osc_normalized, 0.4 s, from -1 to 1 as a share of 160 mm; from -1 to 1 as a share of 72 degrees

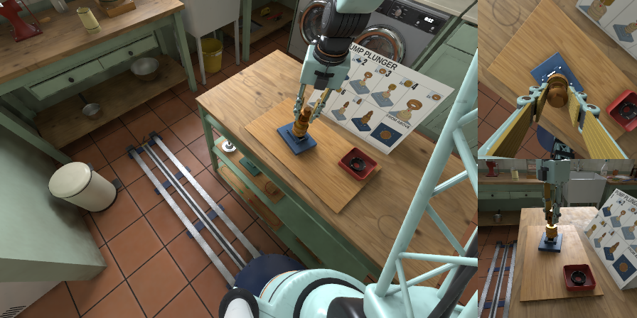R 630 204 985, 0 0 -100, 11 -99 0, 40. Camera 42 235 1578, 46 19 -87, 38 -93 0

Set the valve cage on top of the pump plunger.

[0.001, -0.003, -0.049, 0.000, 0.000, 0.000, 0.69]
